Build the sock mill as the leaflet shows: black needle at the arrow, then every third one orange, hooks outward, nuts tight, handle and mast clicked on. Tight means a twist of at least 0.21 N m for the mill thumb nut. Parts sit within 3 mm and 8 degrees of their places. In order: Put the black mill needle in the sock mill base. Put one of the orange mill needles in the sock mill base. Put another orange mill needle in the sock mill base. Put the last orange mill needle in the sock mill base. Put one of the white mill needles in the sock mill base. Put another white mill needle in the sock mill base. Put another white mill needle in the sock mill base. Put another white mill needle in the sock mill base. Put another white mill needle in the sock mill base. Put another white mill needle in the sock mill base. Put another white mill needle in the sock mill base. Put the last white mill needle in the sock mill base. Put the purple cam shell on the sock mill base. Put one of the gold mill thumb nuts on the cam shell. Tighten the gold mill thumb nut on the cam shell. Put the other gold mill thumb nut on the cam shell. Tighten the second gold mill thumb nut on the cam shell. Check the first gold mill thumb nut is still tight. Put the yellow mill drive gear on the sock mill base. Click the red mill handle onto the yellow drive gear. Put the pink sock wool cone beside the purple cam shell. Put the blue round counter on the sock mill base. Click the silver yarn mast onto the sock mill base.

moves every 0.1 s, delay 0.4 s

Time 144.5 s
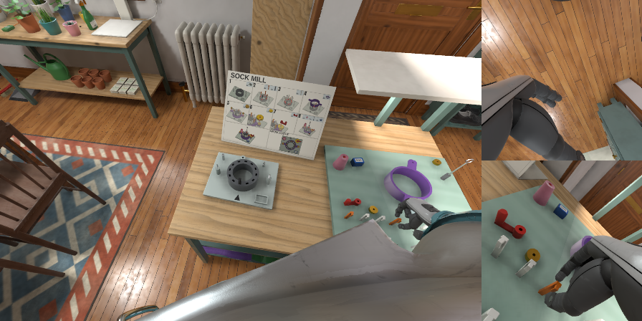C554 R631664313500600499516501599010t515529624i516564626m507543574e597594229 L439696133516524404518404479096t515512623i521394624m504394625e445591162 E479554

Ri501494500
Rt500501500i500497499
Rt500506498i501493497m500500499
Rt501512496i502489495m500500497
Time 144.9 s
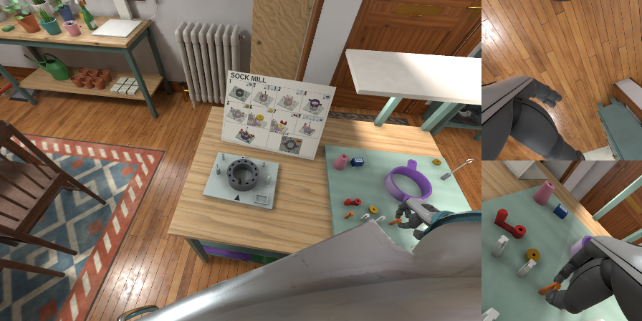C554 R631664313500600499516501599004t515532624i516558626m507543574e597594229 L439696133516524404518404478096t515512623i521394624m504394625e445591162 E479554

Rt501514495i502488495
Rt501514496i502487496m500500497
Rt501513496m500500497
Ri502487495m500500497
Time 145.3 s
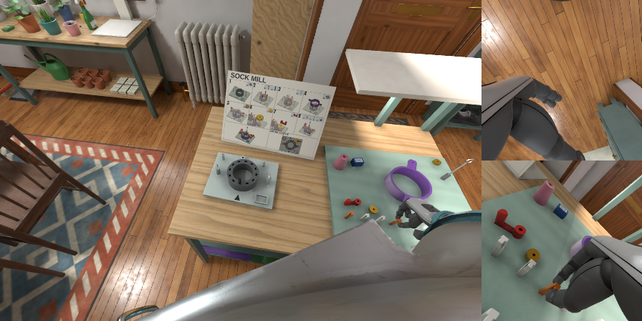C554 R631664313500600499516501599002t515532624i516556625m507543574e597594229 L439696133516524404518404479096t515512623i521394624m504394625e445591162 E479554

Rm500500497
hold
R500494500m500500497
R499483500
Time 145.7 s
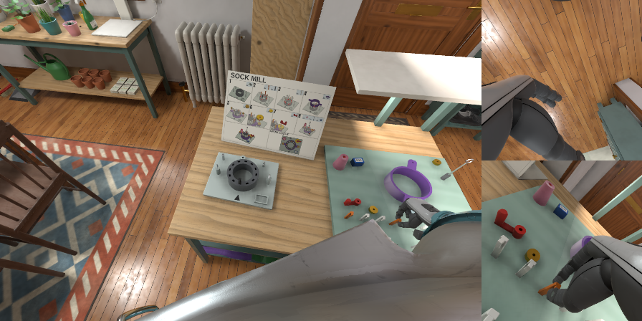C554 R631664313500600499516501599001t515534624i516556626m507543570e597594229 L439696133516524404518404478096t515512623i521394624m504394625e445591162 E479554

R499469500
R499457500m500500497e505490489
R497449501500499500500
R492445503500497500500
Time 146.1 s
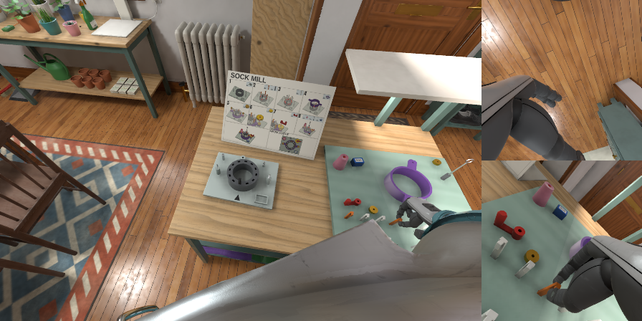C554 R631662314500600499516501599001t515534624i516556625m507543567e597594229 L439696133516524404518404479096t515512623i521394624m504394625e445591162 E479554

R482447507500494500500m500501499
R469454513500490500500
R458463517500486500500
R451472520500482501500
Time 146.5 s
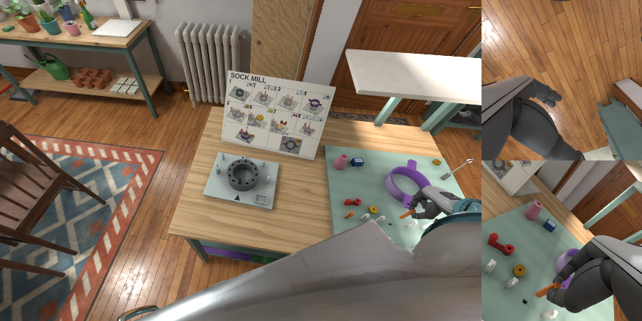C554 R629643314500600499515501599001t515534624i516556625m507544564e600590225 L439696133516524404518404479096t515512623i521394624m504394625e445591162 E479554

R447480521500480501500
R445485522501478501500
R444489522501477501500
R444493522501477501500
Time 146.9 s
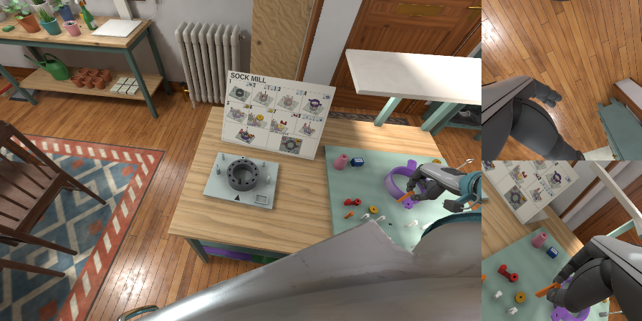C554 R615624320501600500498500600001t515534624i516556625m507544563e605585225 L439696133516524404518404479096t515512623i521394624m504394625e445591162 E479554

R444495523501477501500
R444496523500477501500
R444496523500477501500e507500553
R444497523501477501500e502499556
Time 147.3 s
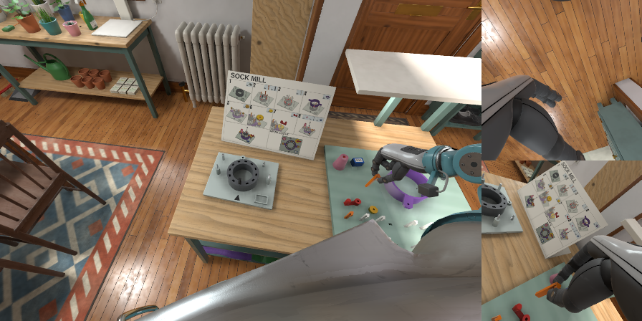C554 R591618329501600501466500594001t515534624i516556625m507544563e612584235 L439696133516524404518404479096t515512623i521394624m504394625e445591162 E479554

R443498523501477501500e497497558
R443500523501477501500e489498559
R444502524500477502500e479504557
R444506524500478502500e468511552
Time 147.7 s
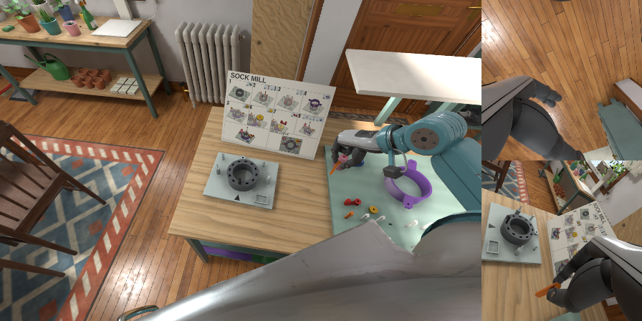C554 R567616338500600501436499577001t515534624i516556625m507544563e616584256 L439696133516524404518404478096t515512623i521394624m504394625e445591162 E479554

R444512523501479502500e459515545
R445518522501481502500e454516537
R452528519500484502500e455516528
R461539516501488501500
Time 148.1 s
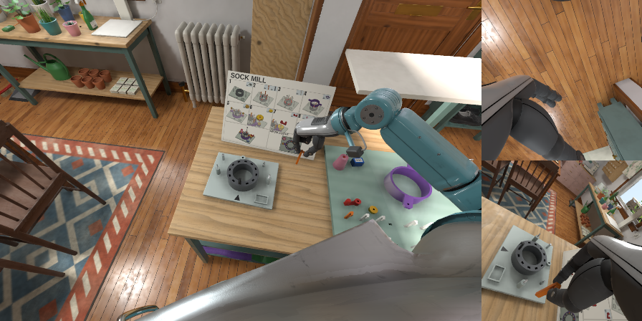C554 R543617348499600501414499551001t515534624i516556625m507544563e612584281 L439696133516524404518404478096t515512623i521394624m504394625e445591162 E479554

R473546511501493501500
R486546505501496501500
R495541502
R499533500
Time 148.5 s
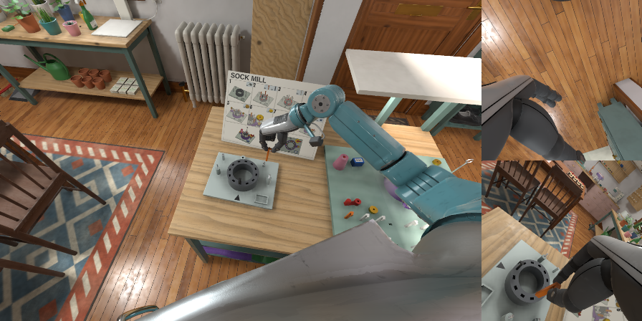C554 R521627356498600500404498527001t515534624i516556625m507544563e594590298 L439696133516524404518404478096t515512623i521394624m504394625e446591162 E479554

R499521500
hold
R500502500
hold
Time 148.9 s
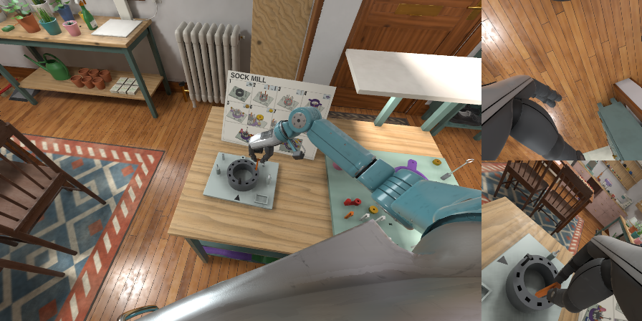C554 R516645358497600501402497521001t515534624i516556625m507544563e584595299 L439696133516524404518404478096t515512623i521394624m504394625e446591162 E479554

hold
R500501500
R499502499499501499500
R499502499498502498500
R499502499499502497500
R500503499499501498500
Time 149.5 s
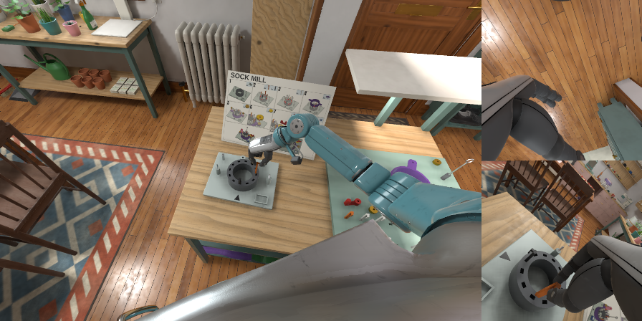C554 R516648358497600501402497522001t515534624i516556625m507544563e583596298 L439696133516524404518404479096t515512623i521394624m504394625e445591162 E479554

Rt502513496
R500502500
R500502500
R500503500
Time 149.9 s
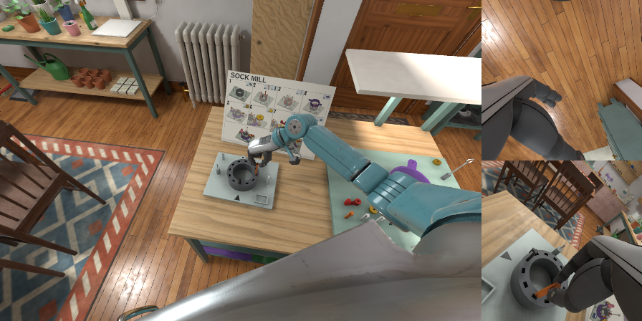C554 R516649358500600500403500524001t515534624i516556625m507544563e582596298 L439696133516524404518404478096t515512623i521394624m504394625e446591162 E479554

R500503500
R500503500
R500503500
R500504500
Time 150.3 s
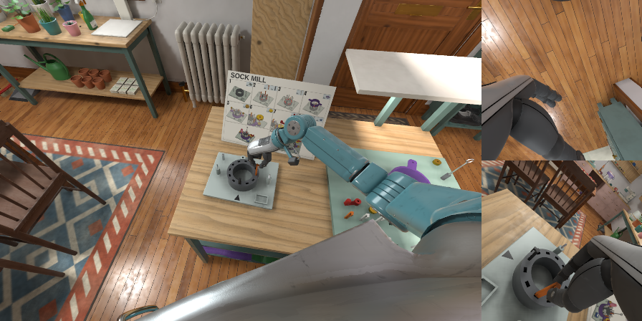C554 R516650358500600499403500524001t515534624i516556625m507544563e581596298 L439696133516524404518404478096t515512623i521394624m504394625e445591162 E479554

R500505500
R500506500
R500506500
R500506500
